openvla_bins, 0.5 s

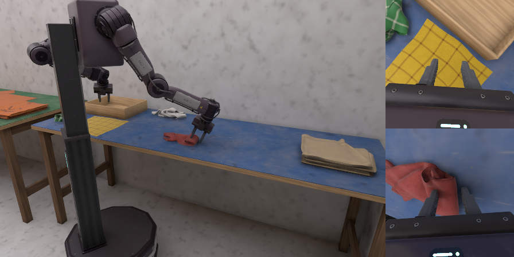R 19 55 1446, -39 81 44, 86 49 -15, 43. L -578 -187 1714, -17 68 72, 97 1 23, 43. Base. Camera 576, 0 -94 -35

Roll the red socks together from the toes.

125 128 129 135 122 144 88 128 128 128 128 128 128 100 128 128 128
